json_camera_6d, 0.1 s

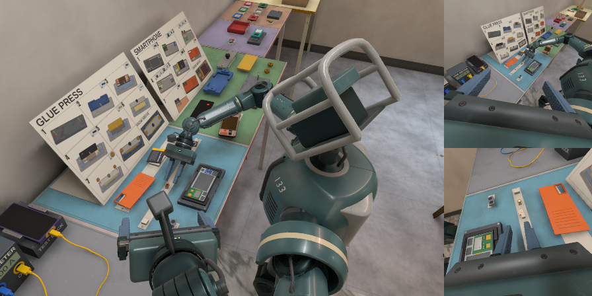R -186 113 1171, -33 93 -16, -92 -28 26, 26. L -92 120 518, -28 -19 94, 96 -4 28, 110. Base. Camera 932, 4 -74 -67
{"right": {"position": [-0.186, 0.113, 1.171], "rotation": [-0.197, -0.236, -0.951, -0.923, -0.283, 0.261], "gripper": 0.026}, "left": {"position": [-0.092, 0.120, 0.518], "rotation": [0.018, -0.981, -0.191, 0.961, -0.036, 0.275], "gripper": 0.110}, "base": [0.000, 0.000, 0.000]}

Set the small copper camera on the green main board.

{"right": {"position": [-0.201, 0.119, 1.185], "rotation": [-0.199, -0.256, -0.946, -0.917, -0.292, 0.272], "gripper": 0.026}, "left": {"position": [-0.092, 0.121, 0.518], "rotation": [0.018, -0.981, -0.191, 0.961, -0.035, 0.275], "gripper": 0.110}, "base": [0.000, 0.000, 0.000]}
